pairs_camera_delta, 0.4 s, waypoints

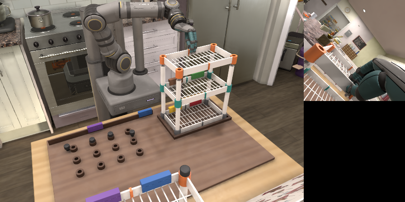R 150 -193 924, 16 98 7, 27 2 -96, 0, tips 13 35 103, 20 45 106, 6 45 107. Base. Camera 663, -3 -82 -57

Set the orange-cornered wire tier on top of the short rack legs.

position x=+0 y=+10 z=+6 rotation rx=-0.3 ry=+0.1 rz=+0.0 thumb thumb_x=+7 thumb_y=+26 thumb_z=-14 index index_x=-4 index_y=-16 index_z=-8 middle middle_x=-2 middle_y=-18 middle_z=-12 | base forward=+0 left=+0 turn_left=+0.0
